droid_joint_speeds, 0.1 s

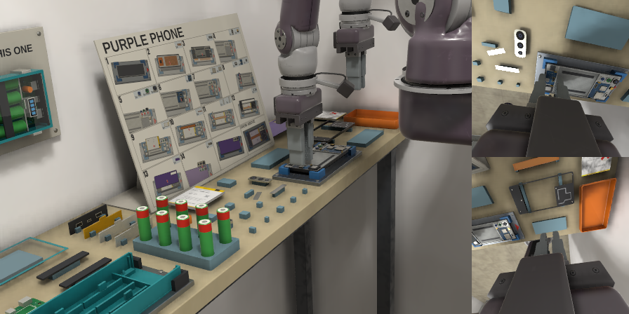R joints 12 16 26 114 0 24 -12, 370 -257 126, -1 0 -100, 0 -100 0, 12. L joints -29 31 32 101 0 16 29, 368 16 43, 1 -1 -100, 0 -100 1, 22. Torso joints 777. Base. Camera -137 954 394, 54 -78 -31, -83 -55 -7

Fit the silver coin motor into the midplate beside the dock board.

[0.00, 0.00, 0.00, 0.00, 0.00, 0.00, 0.01, 0.87, 0.15, -0.16, 0.01, 0.14, 0.01, 0.01, -0.16, 0.73, -0.001, 0.000, 0.000, 0.00]
